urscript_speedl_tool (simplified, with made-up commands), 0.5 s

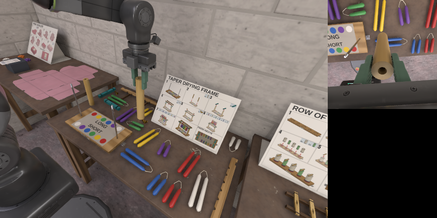R -69 284 514, 1 100 0, 84 -1 -54, 31. Base. Camera 649, 5 61 79, 100 -8 0

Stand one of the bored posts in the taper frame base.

speedl(in_tool([-0.079, -0.209, -0.082, 0.00, 0.00, 0.00]), a=5)
rq_move(255)
set_base([0.000, 0.000, 0.000])
